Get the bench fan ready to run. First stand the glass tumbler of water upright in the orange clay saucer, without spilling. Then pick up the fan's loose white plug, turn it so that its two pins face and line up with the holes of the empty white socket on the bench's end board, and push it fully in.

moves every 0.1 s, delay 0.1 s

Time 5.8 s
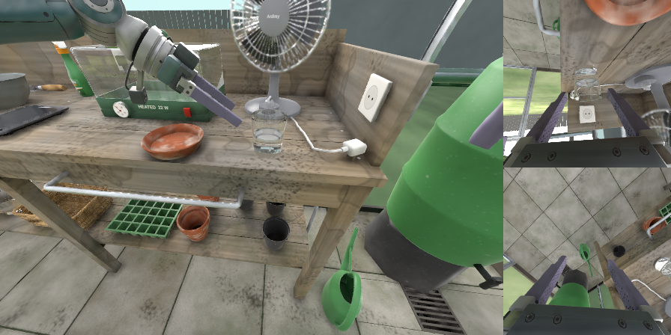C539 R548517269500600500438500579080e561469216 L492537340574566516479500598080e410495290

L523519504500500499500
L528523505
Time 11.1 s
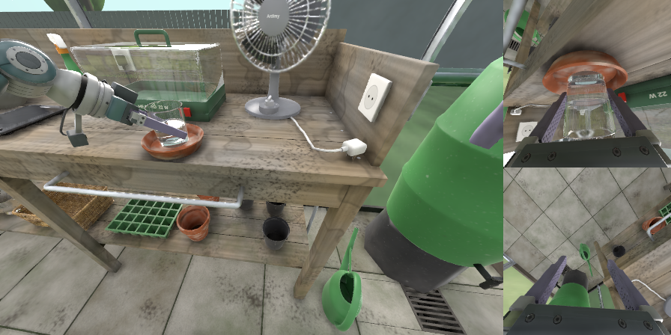C539 R548517269500600500438500579080e561469216 L452552352551565555427500568074e407508265

L500501501
hold
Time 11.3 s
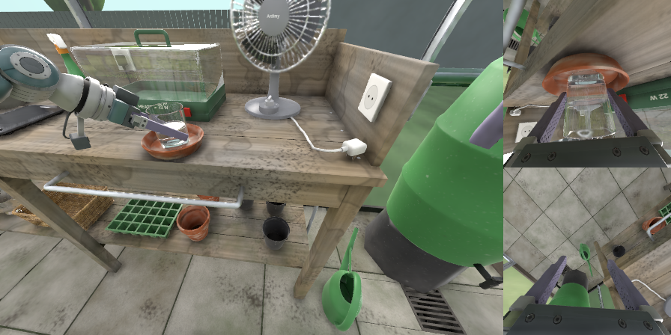C539 R548517269500600500438500579080e561469216 L452553352552565556427500568080e408508265

hold
hold
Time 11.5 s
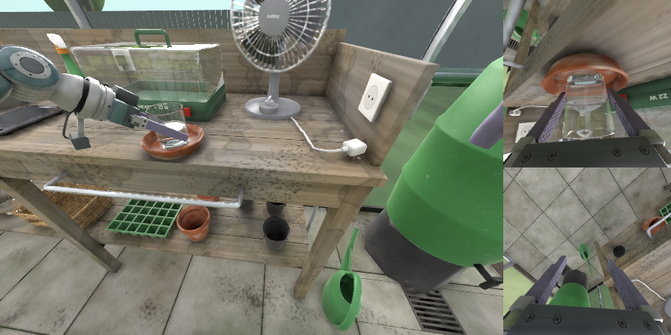C539 R548517269500600500438500579080e561469216 L452553352552565556427500568080e408508265

L494493493
L488484486
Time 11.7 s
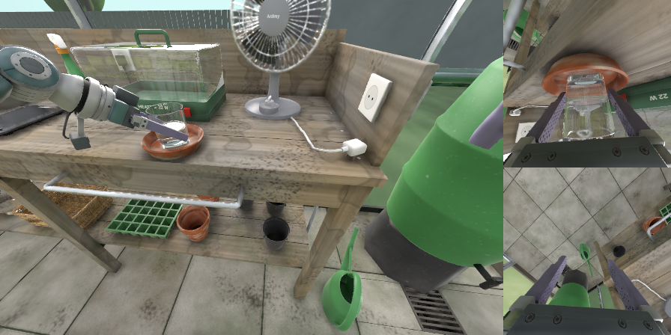C539 R548517269500600500438500579080e561469216 L452553352552565556427500568080e408508265

L482478481
L480475479500501501500e495496477
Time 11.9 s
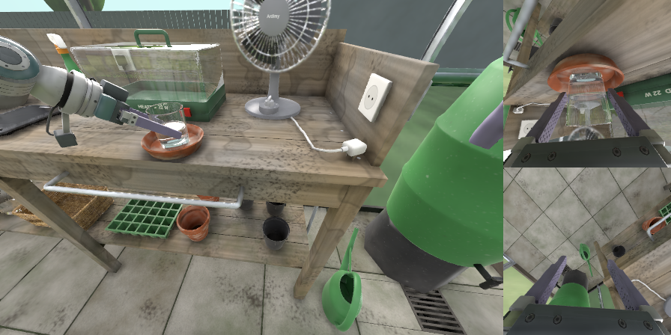C539 R548517269500600500438500579080e561469216 L449549348551565556427500568080e406507262

L478471476e503504474
L481470474499501500500e507508476
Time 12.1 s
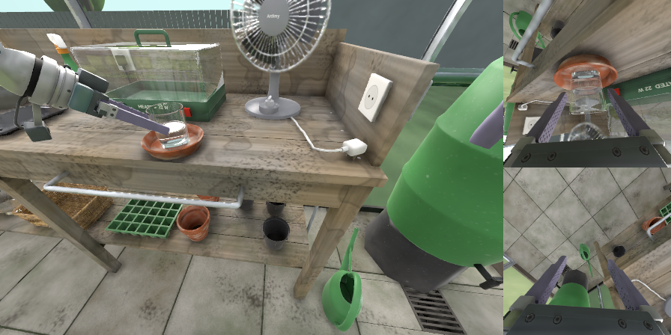C539 R548517269500600500438500579080e561469216 L445543344551566555427499568080e405505257

L502471473499503501500e506505483
L528474475498506502500e507508495
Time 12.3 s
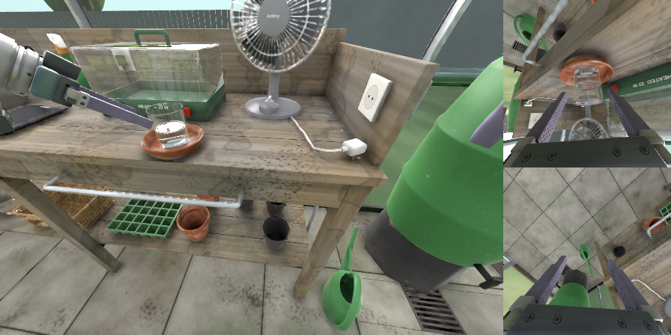C539 R548517269500600500438500579080e561469216 L441537338551566555427500568080e406506252

L551481479498508503500e506508509
L563486485497509503500e503507523
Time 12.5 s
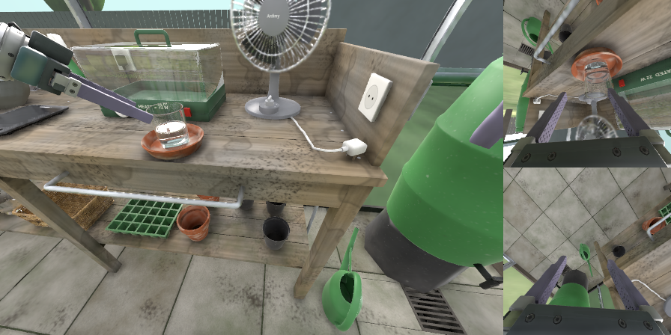C539 R548517269500600500438500579080e561469216 L448532333552568552430499572080e407508250

L568492489497509503500
L568495492497509503475
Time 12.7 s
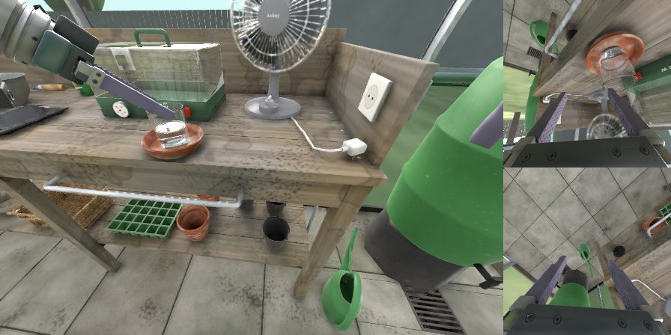C539 R548517269500600500438500578080e561469216 L462530330553570547435499576080e408509254

L570499496497510504500
L570502499497511504500
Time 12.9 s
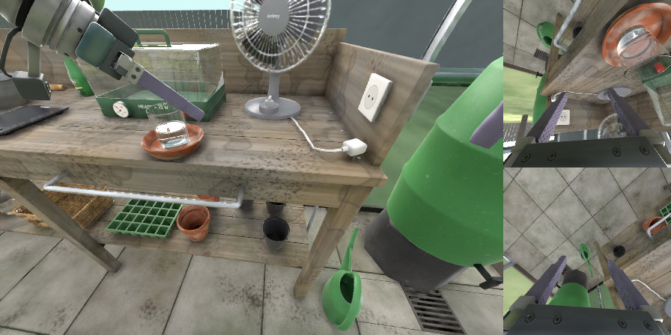C539 R548517269500600500438500579080e561469216 L475529329554573542440499580080e409510263

L569504502498510504500
L566505502498510503500e536490560
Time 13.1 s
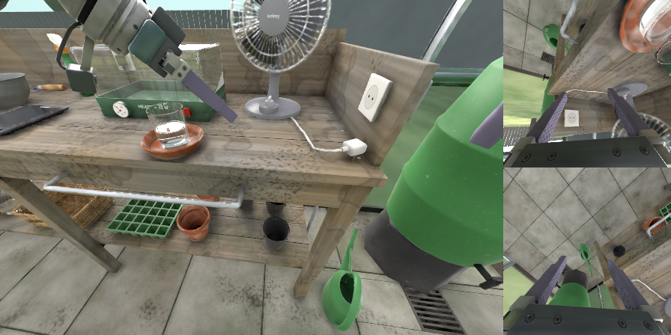C539 R548517269500600500438500579080e561469216 L490530329555575537446498584076e413509277

L562505503498509503500e542490551
L556504503498508503500e546494539
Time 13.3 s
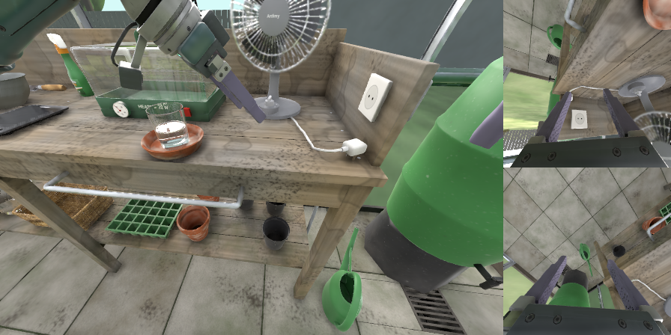C539 R548517269500600500438500579080e561469216 L503531329555577532452498587058e420507290

L556505504497508503500e555504527
L562506503497509503500e566509518
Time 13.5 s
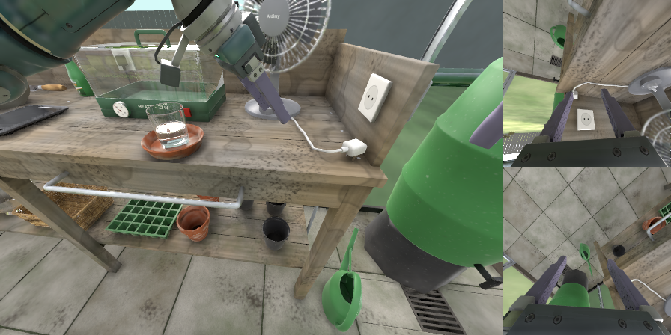C539 R548517269500600500438500579080e561469216 L514532330555579528456498590055e429505298

L567507502497510503500e571506511
L564511502498509503500
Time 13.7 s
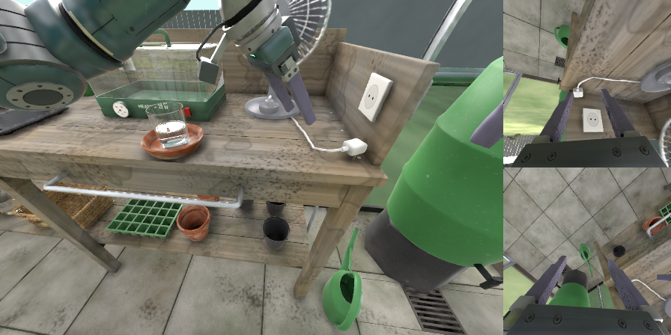C539 R548517269500600500438500579080e561469216 L527533330554581523462500592055e442507302

L555516503499507503500
L544521504
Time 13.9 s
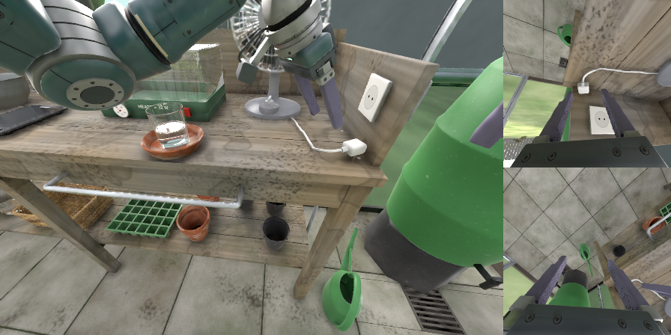C539 R548517269501600500438500579080e561469216 L539536331553582518467500594055e455507303

L533522504500502500500
L522520503
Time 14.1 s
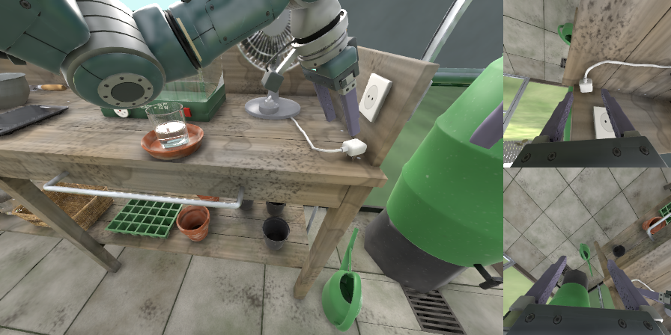C539 R548517269500600500438500579080e561469216 L547540332553583517469500595055e465507302

L513513502
L506506502
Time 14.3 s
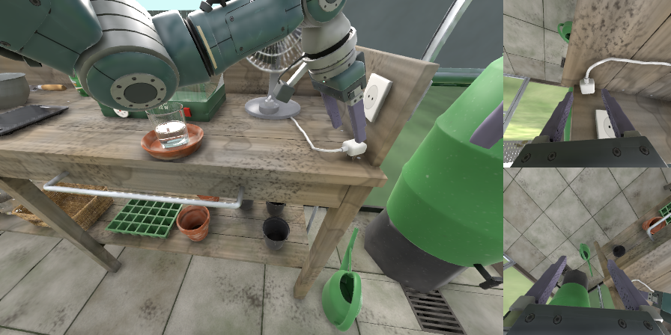C539 R548517269500600500438500579080e561469216 L551544332553583517470500595055e469507301

L502502501
hold
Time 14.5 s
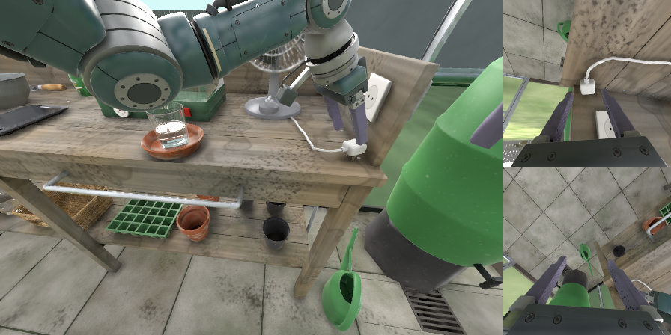C539 R548517269500600500438500579080e561469216 L552544333553583517470500595055e470507301

hold
hold
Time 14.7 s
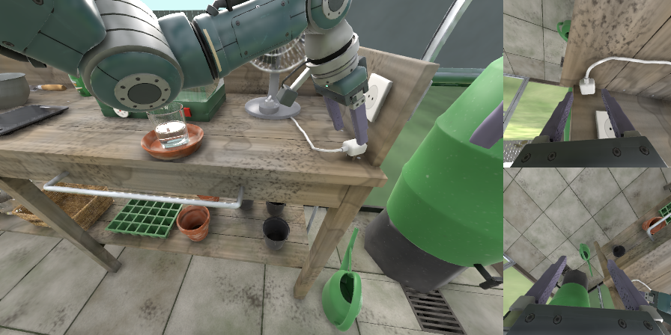C539 R548517269500600500438500579080e561469216 L552544333553583517470500595055e470507301

hold
hold
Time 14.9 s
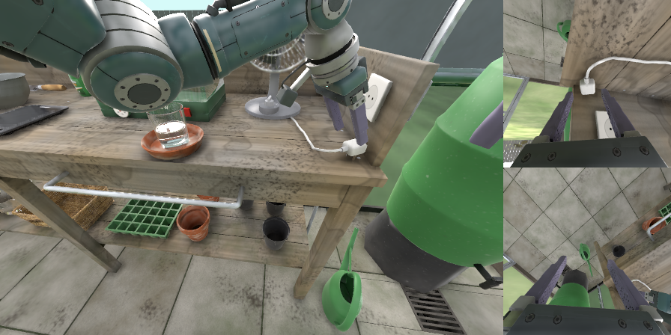C539 R548517269500600500438500579080e561469216 L552545333553583517470500595055e470507301

L505506502
L509513504
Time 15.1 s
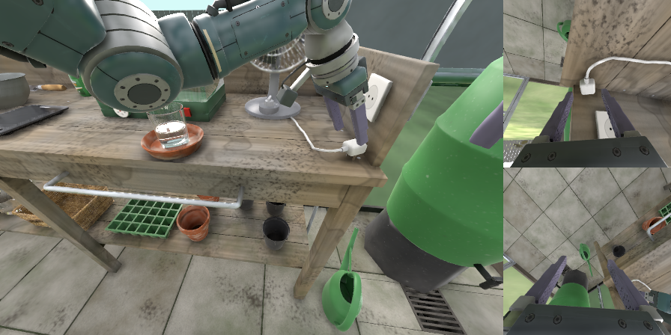C539 R548517269500600500438500579080e561469216 L552545333553583517470500595055e470507301

L511516504500500501500
L510515504
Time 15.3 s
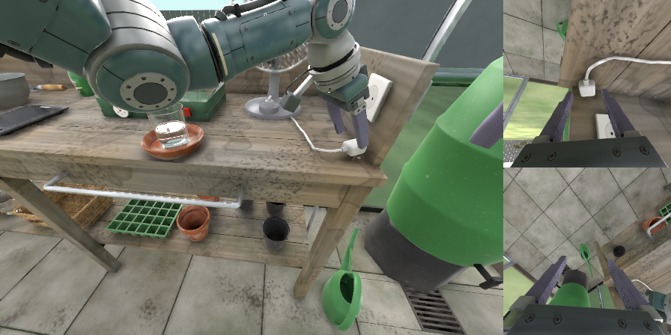C539 R548517269500600500438500579080e561469216 L554548333553583517470500595055e472507300

L510513504
L509513503500500500460
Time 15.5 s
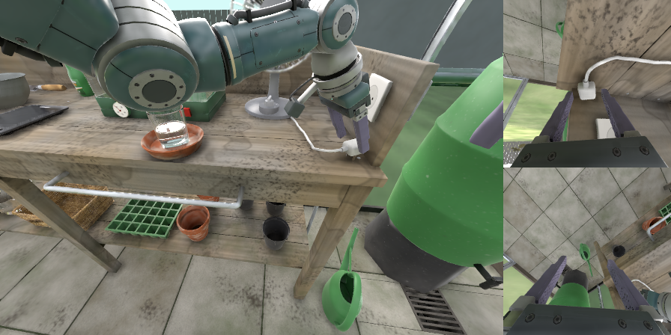C539 R548517269500600500438500579080e561469216 L557551334553583517470500595055e475506299

L507511502501500500460
L506510502501499500460
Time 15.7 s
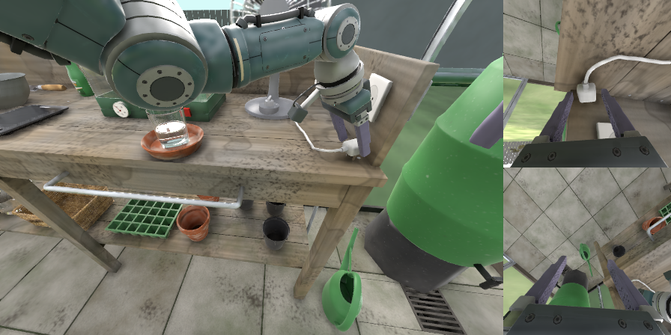C539 R548517269500600500438500579080e561469216 L558554335553583516470500595055e477505298

L504506501
hold
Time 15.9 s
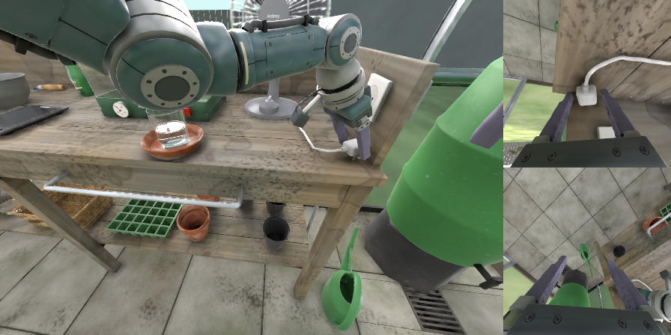C539 R548517269500600500438500579080e561469216 L559555335553583518469499595052e479505298

L499500500500500500460
L499500500500500500461
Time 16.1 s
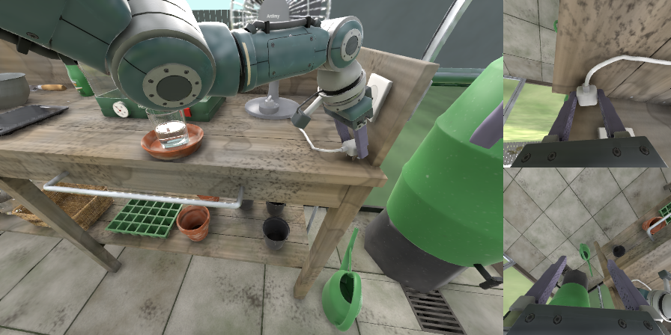C539 R548517269500600500438500579080e561469216 L560555335553583518469499595036e480505297

hold
hold
